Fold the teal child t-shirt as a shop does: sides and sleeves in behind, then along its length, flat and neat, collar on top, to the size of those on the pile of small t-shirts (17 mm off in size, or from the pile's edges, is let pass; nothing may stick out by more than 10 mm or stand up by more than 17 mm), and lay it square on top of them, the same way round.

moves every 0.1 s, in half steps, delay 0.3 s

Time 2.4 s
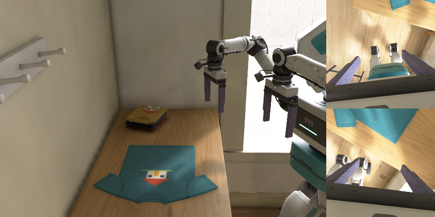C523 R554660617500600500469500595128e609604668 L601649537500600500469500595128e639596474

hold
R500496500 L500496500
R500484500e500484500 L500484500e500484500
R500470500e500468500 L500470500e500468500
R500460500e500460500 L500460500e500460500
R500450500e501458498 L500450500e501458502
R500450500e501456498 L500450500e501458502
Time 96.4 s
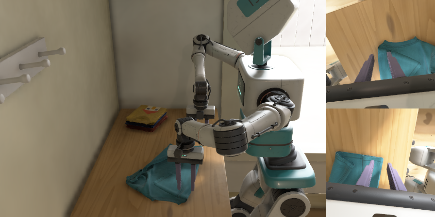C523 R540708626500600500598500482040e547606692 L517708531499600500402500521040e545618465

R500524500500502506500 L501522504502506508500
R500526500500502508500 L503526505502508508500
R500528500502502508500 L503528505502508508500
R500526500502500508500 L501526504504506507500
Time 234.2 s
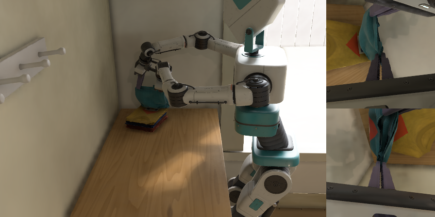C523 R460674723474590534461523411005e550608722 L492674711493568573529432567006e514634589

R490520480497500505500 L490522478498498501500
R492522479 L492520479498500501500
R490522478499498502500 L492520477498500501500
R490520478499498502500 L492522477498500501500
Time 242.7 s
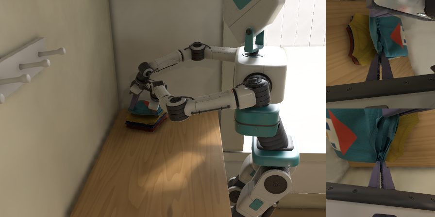C523 R451695700465590525461511409005e543620711 L483695688488575566531440574006e512642572

R496512485501500502500 L496512485498500501500
R496514486501500504500 L494512485498500501500
R497512488 L497510488498500501500
R497510490 L497508490
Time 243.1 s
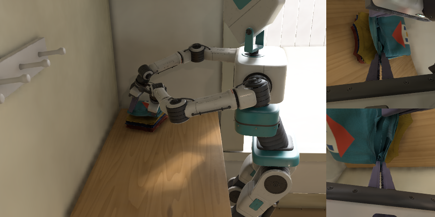C523 R450698697463590525461509409005e543622709 L482697684488575565532441574006e512642569

R498508494 L498506492498500501500
R498506494 L498504494
Re499498496
Le498494501
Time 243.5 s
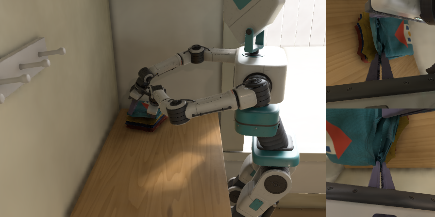C523 R450700695462589526461509409005e542623708 L481699682488576564532442575006e513643567

hold
R500504500
L500502500
hold
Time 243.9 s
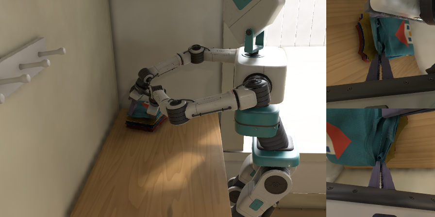C523 R449700694462589526461509409005e542623707 L481699681488576564532442575006e512643567

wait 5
R498502501500500500525 L500502500500500500522
hold
hold
hold
hold
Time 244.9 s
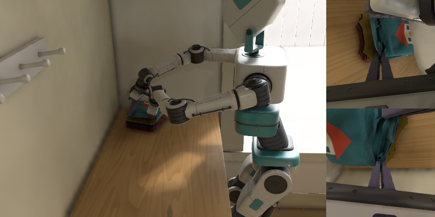C523 R449700694462589526461509409005e542623707 L481700682488576564532442575006e512642567

hold
R501500502
hold
hold
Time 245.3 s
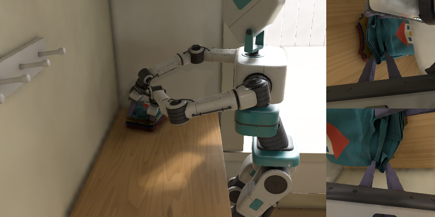C523 R449700694462589525461509409030e542623706 L481700681488576564532442575028e512642567

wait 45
R499500498 L499498498
R499500496 L499498496
R497498495498500501500 L497498495498500501500
R497496495 L497496495
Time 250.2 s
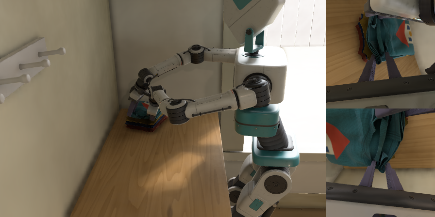C523 R449700694462589525461509409030e542623707 L481700681488576564532442575028e512642567

R496494493496500501500 L498494492
R495492491497500503500 L497494490499500502500
R495492491497500503500 L497492490497500503500
R495490491497500503500 L497490490495500503500
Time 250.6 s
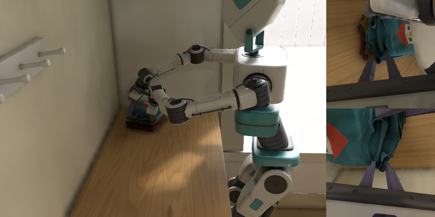C523 R449700693462589524461508408030e542623706 L481699680488576563532443575028e512642566

R495488491497500503500 L495488489493498504500
R495484489497500503500 L495486489493498504500
R495482489497500503500 L495486491491500505500
R497482490497500503500 L495484491491500505500
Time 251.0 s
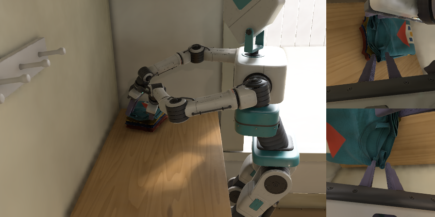C523 R448698691460589522460505408030e542622706 L480697678485578561533446577028e512640565

R498482494497500503500 L498484494489500505500
R498482499496500501500 L499484498487500506500
R499482498496500501500 L500482500486498508500
R499480498 L498480499486498508500
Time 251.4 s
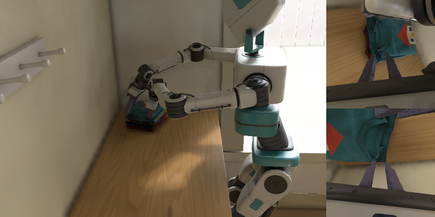C523 R447694689458589520460502408030e542620707 L479694676482581556534452581028e511636566

R499478498498500501500 L499480498486500508500
R499480498496500501500 L499480498486500508500
R500484500 L500484500489500505500
R501488502 L500486500491500505500
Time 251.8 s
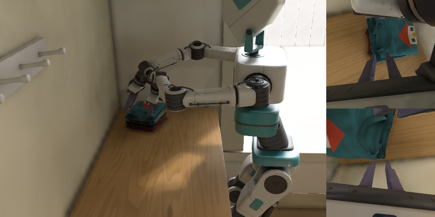C523 R447689688457589518460499408030e543618708 L479689676477586546536463586028e511630570

R500492500 L500490500493500504500
R500494500 L500494500
L500496500498500501500
hold
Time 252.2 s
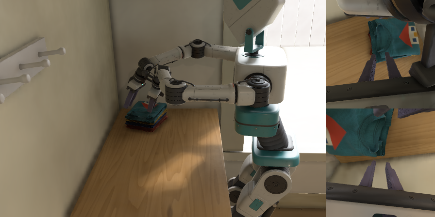C523 R447686688457589516460498408030e543616709 L479686675473588539538472588028e511625575

L500500500
hold
R500500500500500500493 L500502500500500500493
R501502504 L499504504
R500504508 L500506508498500501500
R502510514500500500493 L500508515495500503493
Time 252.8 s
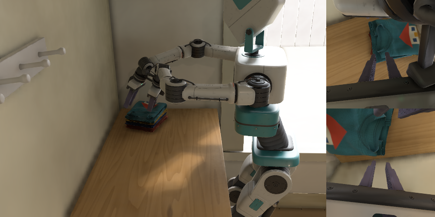C523 R447686688457589517460498408030e543616709 L479685675473588538538474589028e511624576

R503514520500500500493 L501512518493500506500
R502518522499500498493 L499516521491498506495
R502522522501500498494 L499520521491498506500
R503524518501500498495 L499522519491500506497
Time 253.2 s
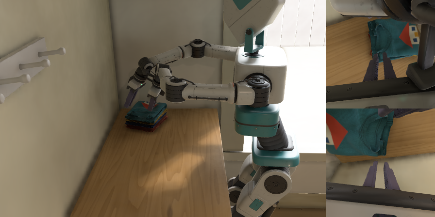C523 R447687690457589517460498408020e543617711 L479686677472589536538476589014e511624579

R502524516 L500524515491500506500
R501526510500500500497 L499526511493500506500
R500528508 L500528508
R500528506 L500530506498500501500
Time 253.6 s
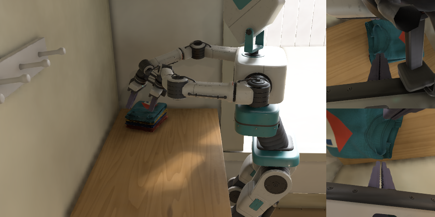C523 R447691695458589517460499408006e544619712 L479691682467590530539484591001e513625587

R499526504 L499530504498500501500
R499524502 L499524502
R498520501 L501520502
R498514501 L500516500
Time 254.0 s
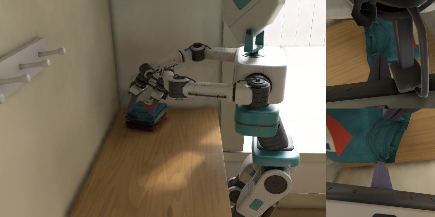C523 R447697697458589517460499408000e544622713 L479697684465590527539488591001e515627592

R500510500 L500512500498500501500
hold
hold
R500508500
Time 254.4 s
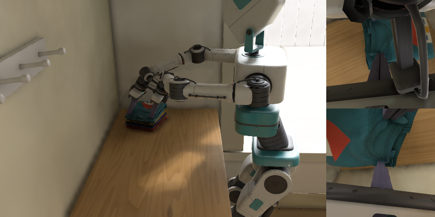C523 R447701697458589517460499408000e544624713 L478701684464590527539488591001e515629593

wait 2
L500506500
R500506500 L500504500
R499504498 L499504498
R499506496 L499504496
R498506494 L500504494
R500506492 L500504492
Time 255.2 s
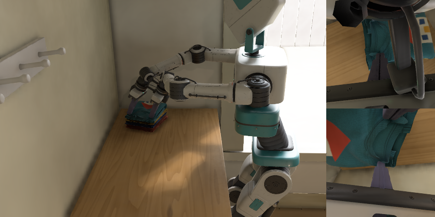C523 R447701697458589517460499408000e544624713 L478701684464590526539489591001e515629594

L498504492
R500506494 L498504494
R500504494
hold
